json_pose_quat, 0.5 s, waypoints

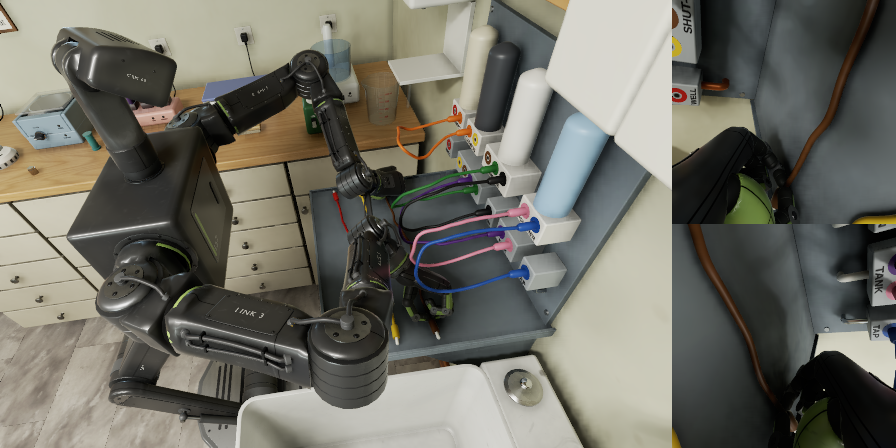R 502 -201 1, 0 -62 -79, 100 -1 0, 0, tips 18 35 106, 19 52 107, 6 44 73, -10 40 66, -22 39 59. L 492 196 1, -5 62 -78, -100 -9 -1, 0, tips 19 -36 105, 19 -51 107, 7 -44 72, -10 -40 63, -21 -40 58. Base. Camera 329 -544 676, 2 70 -72, 99 -12 -9
{"right": {"position": [0.502, -0.201, 0.001], "rotation": [0.231, 0.671, 0.666, -0.229], "gripper": 0.000, "thumb": [0.018, 0.035, 0.106], "index": [0.019, 0.052, 0.107], "middle": [0.006, 0.044, 0.073], "ring": [-0.010, 0.040, 0.066], "little": [-0.022, 0.039, 0.059]}, "left": {"position": [0.492, 0.196, 0.001], "rotation": [0.226, -0.697, 0.637, 0.240], "gripper": 0.000, "thumb": [0.019, -0.036, 0.105], "index": [0.019, -0.051, 0.107], "middle": [0.007, -0.044, 0.072], "ring": [-0.010, -0.040, 0.063], "little": [-0.021, -0.040, 0.058]}, "base": [0.000, 0.000, 0.000]}

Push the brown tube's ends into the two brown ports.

{"right": {"position": [0.500, -0.201, 0.000], "rotation": [0.229, 0.671, 0.667, -0.231], "thumb": [0.020, 0.054, 0.095], "index": [0.023, 0.035, 0.095], "middle": [0.006, 0.044, 0.067], "ring": [-0.010, 0.040, 0.061], "little": [-0.020, 0.039, 0.055]}, "left": {"position": [0.492, 0.196, 0.002], "rotation": [0.226, -0.696, 0.637, 0.241], "thumb": [0.020, -0.055, 0.095], "index": [0.023, -0.034, 0.094], "middle": [0.007, -0.044, 0.067], "ring": [-0.010, -0.040, 0.058], "little": [-0.020, -0.041, 0.054]}}
